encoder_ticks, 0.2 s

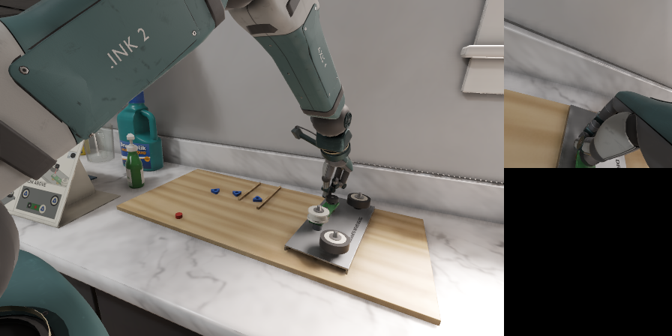R joints 4 44 85 19 17, 725 -18 67, -5 18 -98, 95 -30 -10, 0, tips 19 43 124, 17 52 124, 6 43 72. Torso joints 689. Base. Camera 83 -232 362, 76 55 -34, 59 -80 3
2090,2554,3010,2260,2244,0,19,43,124,17,52,124,6,43,72,689,0,0,2048

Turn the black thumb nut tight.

2085,2557,3005,2261,2245,0,17,51,119,19,44,120,6,43,71,689,0,0,2048
